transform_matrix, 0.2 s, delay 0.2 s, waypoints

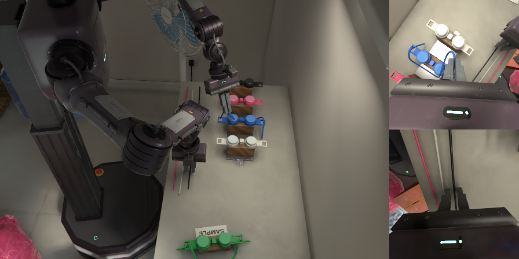R 373 -240 27, 0 0 -100, 98 -21 0, 14. L 524 -97 156, 16 -48 -87, -95 -31 0, 3. Base. Camera 304 -945 1057, 8 65 -76, 99 -13 -1
right matrix: 0.214 0.977 0.000 0.373 0.977 -0.214 0.000 -0.240 0.000 0.000 -1.000 0.027; gripper: 0.014
left matrix: 0.269 -0.950 0.159 0.524 -0.822 -0.312 -0.476 -0.097 0.502 -0.002 -0.865 0.156; gripper: 0.003
base: 0.000 0.000 0.000

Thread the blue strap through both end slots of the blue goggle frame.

right matrix: 0.214 0.977 -0.001 0.373 0.977 -0.214 0.004 -0.240 0.004 -0.002 -1.000 0.027
left matrix: 0.265 -0.952 0.155 0.522 -0.822 -0.307 -0.479 -0.091 0.503 -0.001 -0.864 0.130; gripper: 0.000
